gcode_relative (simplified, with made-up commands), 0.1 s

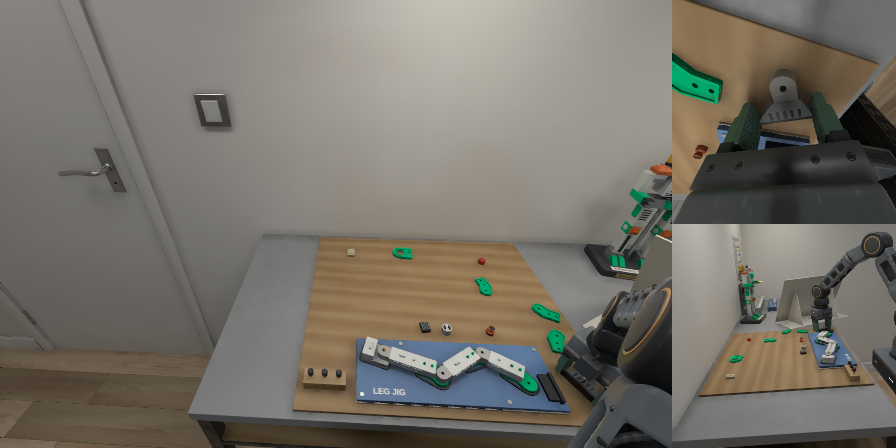R 377 -293 28, 0 0 -100, -89 -45 0, 63. Base. Camera 28 172 622, 82 6 -57, 7 -100 0

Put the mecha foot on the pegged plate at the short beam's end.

G91 G1 X-0.5 Y0.5 Z15.5 A0.0 B0.0 C-1.2 S52.9
